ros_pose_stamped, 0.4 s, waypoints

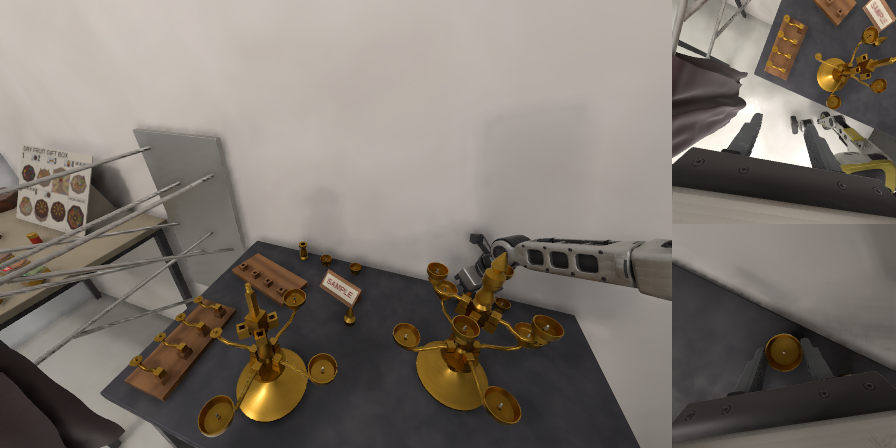R 538 -445 26, 34 5 -94, 13 -99 0, 47. L 335 298 369, 19 -7 -98, -34 -94 0, 59. Base. Head -11 33. Camera 128 -17 557, 82 -16 -54, -19 -98 0
right_pose: {position: {x: 0.5376, y: -0.4451, z: 0.0261}, orientation: {x: -0.982, y: -0.065, z: -0.174, w: 0.013}}
right_gripper: {position: 0.0468}
left_pose: {position: {x: 0.3349, y: 0.2980, z: 0.3693}, orientation: {x: 0.980, y: -0.173, z: 0.098, w: 0.017}}
left_gripper: {position: 0.0586}
base: {forward: 0.0000, left: 0.0000, turn_left: 0.000}
head: {pan: -0.193, tilt: 0.573}

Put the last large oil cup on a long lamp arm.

right_pose: {position: {x: 0.5370, y: -0.4452, z: 0.0539}, orientation: {x: -0.982, y: -0.065, z: -0.174, w: 0.013}}
right_gripper: {position: 0.0369}
